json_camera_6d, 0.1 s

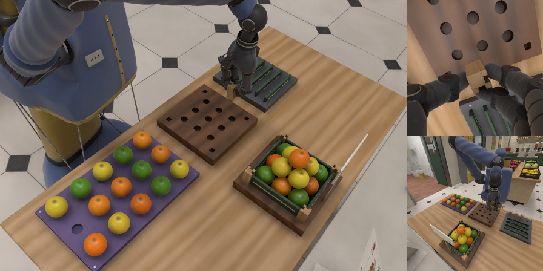R 100 -151 1196, -11 60 80, -44 -75 50, 10, tips 0 -18 175, 15 20 178, -15 10 175. Base. Camera 945, 8 -63 -77
{"arm": {"position": [0.100, -0.151, 1.196], "rotation": [-0.893, 0.291, -0.344, -0.437, -0.748, 0.499], "gripper": 0.010, "thumb": [0.000, -0.018, 0.175], "index": [0.015, 0.020, 0.178], "middle": [-0.015, 0.010, 0.175]}, "base": [0.000, 0.000, 0.000]}

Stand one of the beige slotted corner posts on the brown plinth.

{"arm": {"position": [0.079, -0.099, 1.168], "rotation": [-0.892, 0.287, -0.349, -0.437, -0.746, 0.503], "gripper": 0.000, "thumb": [0.000, -0.010, 0.173], "index": [0.015, 0.008, 0.174], "middle": [-0.015, 0.010, 0.175]}, "base": [0.000, 0.000, 0.000]}
